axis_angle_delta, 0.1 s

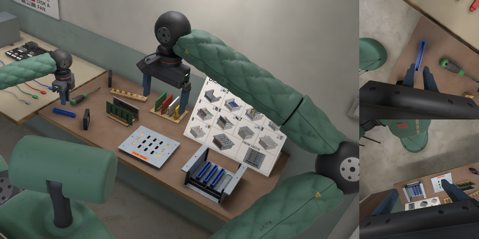R 425 2 484, 0 0 -100, 0 100 0, 110. L 595 624 85, 0 0 -100, 94 33 0, 22. Base. Camera -243 -410 1034, 70 37 -61, 55 -82 13

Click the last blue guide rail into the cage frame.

right position: 0.0 0.0 0.0
left position: -0.1 0.2 -1.2; gripper: 3.6
